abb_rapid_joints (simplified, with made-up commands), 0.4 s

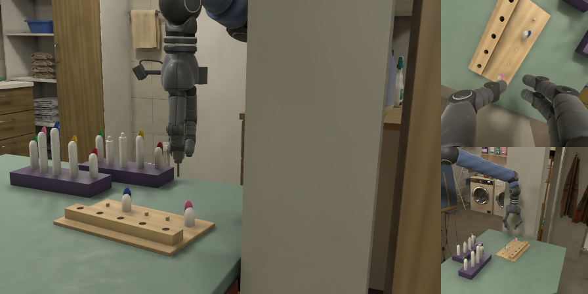R joints 113 8 -119 81 -69 26 -48, 855 48 147, 0 -1 -100, -86 -50 1, 26, tips 0 -25 177, 15 24 178, -15 23 178. Torso joints 658. Camera 1543 561 341, -83 -51 -22, -53 85 2
MoveAbsJ [112.8,8.0,-118.6,81.3,-69.0,25.6,-47.9], v10, fine, tool0;
g_MoveTo 26.1;
Set_thumb [0.0,-25.1,176.6];
Set_index [15.2,23.7,178.0];
Set_middle [-15.2,23.3,178.2];
Set_torso [657.7];

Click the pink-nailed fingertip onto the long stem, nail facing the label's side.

MoveAbsJ [108.6,2.9,-120.6,74.0,-66.3,25.0,-47.3], v200, fine, tool0;
g_MoveTo 26.0;
Set_thumb [0.0,-25.2,176.9];
Set_index [15.2,23.6,178.2];
Set_middle [-15.2,23.2,178.2];
